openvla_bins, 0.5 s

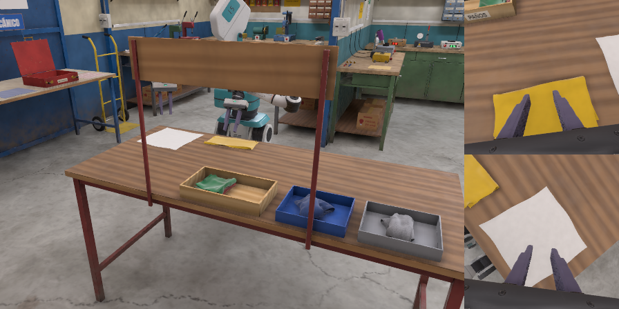R -372 -237 2054, 3 99 14, -94 7 -33, 39. L -11 -136 1969, -23 96 -15, -91 -15 40, 49. Base. Camera 1523, 0 -92 -39

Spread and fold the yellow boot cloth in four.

128 128 128 128 128 128 77 130 141 131 130 124 128 97 128 128 128
